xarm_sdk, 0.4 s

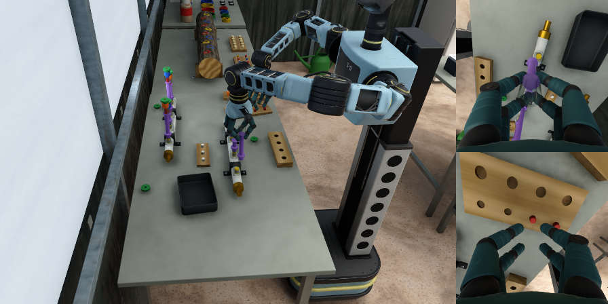R 359 -311 59, -1 0 -100, -86 -50 0, 24, tips 19 -20 131, 19 20 131, -19 20 131, -19 -20 131. L 498 122 198, -5 -2 -100, 97 26 -6, 9, tips 19 12 130, 19 -14 130, -19 -5 128, -19 5 128. Base. Camera 637 1142 904, -8 -79 -61, -100 8 2
right.set_servo_cartesian([359.0, -311.4, 58.5, 179.8, 0.4, -59.8])
right.set_gripper_position(186)
right.move_thumb(18.8, -20.2, 130.7)
right.move_index(18.6, 20.4, 131.1)
right.move_middle(-18.6, 20.2, 130.7)
right.move_ring(-18.6, -20.4, 130.8)
left.set_servo_cartesian([497.9, 121.8, 198.1, -176.8, 0.3, 104.8])
left.set_gripper_position(68)
left.move_thumb(19.0, 11.5, 129.6)
left.move_index(18.6, -13.6, 130.2)
left.move_middle(-18.6, -5.1, 127.9)
left.move_ring(-18.6, 4.7, 128.0)
base.move(0.0, 0.0, 0.0)

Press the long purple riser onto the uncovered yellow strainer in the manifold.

right.set_servo_cartesian([357.4, -313.3, 46.3, 179.8, 0.3, -59.8])
right.set_gripper_position(187)
right.move_thumb(18.8, -20.6, 130.7)
right.move_index(18.6, 20.5, 131.1)
right.move_middle(-18.6, 20.3, 130.6)
right.move_ring(-18.6, -20.0, 130.8)
left.set_servo_cartesian([511.2, 131.3, 191.8, -176.6, 0.0, 104.8])
left.set_gripper_position(0)
left.move_thumb(18.9, -9.4, 118.6)
left.move_index(18.6, 20.3, 109.2)
left.move_middle(-18.6, 20.4, 110.3)
left.move_ring(-18.6, -21.2, 110.0)
